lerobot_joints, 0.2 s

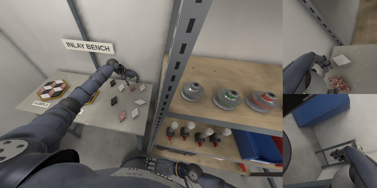R joints -7 49 -62 113 -110 23 82, 189 -60 708, 34 34 -88, -38 90 20, 96, tips 15 -12 123, 21 106 124, 4 106 125, -13 107 122, -28 104 102. L joints 45 30 -38 75 63 -66 -26, 638 186 890, 1 -1 -100, -68 74 -2, 49, tips 15 -15 125, 24 -79 126, 6 -78 125, -10 -40 66, -21 -40 59. Torso joints 736. Base. Camera 124 15 1440, 61 12 -79, 20 -98 0
{"right_j1.pos": -6.7, "right_j2.pos": 49.2, "right_j3.pos": -61.7, "right_j4.pos": 113.1, "right_j5.pos": -109.5, "right_j6.pos": 22.6, "right_j7.pos": 82.3, "right_grip.pos": 100, "right_thumb_x.pos": 15.0, "right_thumb_y.pos": -12.0, "right_thumb_z.pos": 123.1, "right_index_x.pos": 21.1, "right_index_y.pos": 105.7, "right_index_z.pos": 124.2, "right_middle_x.pos": 4.0, "right_middle_y.pos": 106.4, "right_middle_z.pos": 125.3, "right_ring_x.pos": -12.5, "right_ring_y.pos": 106.7, "right_ring_z.pos": 121.6, "right_little_x.pos": -28.1, "right_little_y.pos": 104.4, "right_little_z.pos": 102.2, "left_j1.pos": 45.1, "left_j2.pos": 30.4, "left_j3.pos": -37.8, "left_j4.pos": 75.5, "left_j5.pos": 62.7, "left_j6.pos": -65.7, "left_j7.pos": -26.5, "left_grip.pos": 51, "left_thumb_x.pos": 14.9, "left_thumb_y.pos": -14.8, "left_thumb_z.pos": 124.5, "left_index_x.pos": 24.0, "left_index_y.pos": -78.6, "left_index_z.pos": 125.7, "left_middle_x.pos": 6.0, "left_middle_y.pos": -78.2, "left_middle_z.pos": 125.2, "left_ring_x.pos": -9.8, "left_ring_y.pos": -40.2, "left_ring_z.pos": 65.8, "left_little_x.pos": -21.2, "left_little_y.pos": -39.5, "left_little_z.pos": 59.4, "t1.pos": 735.7, "forward.pos": 0.0, "left.pos": 0.0, "turn_left.pos": 0.0}

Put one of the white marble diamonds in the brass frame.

{"right_j1.pos": -6.7, "right_j2.pos": 49.2, "right_j3.pos": -61.7, "right_j4.pos": 113.1, "right_j5.pos": -109.5, "right_j6.pos": 22.6, "right_j7.pos": 82.3, "right_grip.pos": 100, "right_thumb_x.pos": 14.9, "right_thumb_y.pos": -12.0, "right_thumb_z.pos": 123.1, "right_index_x.pos": 21.1, "right_index_y.pos": 105.6, "right_index_z.pos": 124.3, "right_middle_x.pos": 3.9, "right_middle_y.pos": 106.3, "right_middle_z.pos": 125.3, "right_ring_x.pos": -12.6, "right_ring_y.pos": 106.7, "right_ring_z.pos": 121.6, "right_little_x.pos": -28.1, "right_little_y.pos": 104.3, "right_little_z.pos": 102.2, "left_j1.pos": 48.9, "left_j2.pos": 24.7, "left_j3.pos": -39.9, "left_j4.pos": 68.9, "left_j5.pos": 65.0, "left_j6.pos": -66.9, "left_j7.pos": -34.2, "left_grip.pos": 51, "left_thumb_x.pos": 14.8, "left_thumb_y.pos": -15.0, "left_thumb_z.pos": 124.5, "left_index_x.pos": 24.0, "left_index_y.pos": -78.4, "left_index_z.pos": 125.7, "left_middle_x.pos": 5.9, "left_middle_y.pos": -77.8, "left_middle_z.pos": 125.2, "left_ring_x.pos": -9.8, "left_ring_y.pos": -40.1, "left_ring_z.pos": 65.6, "left_little_x.pos": -21.7, "left_little_y.pos": -39.6, "left_little_z.pos": 58.9, "t1.pos": 735.7, "forward.pos": 0.0, "left.pos": 0.0, "turn_left.pos": 0.0}
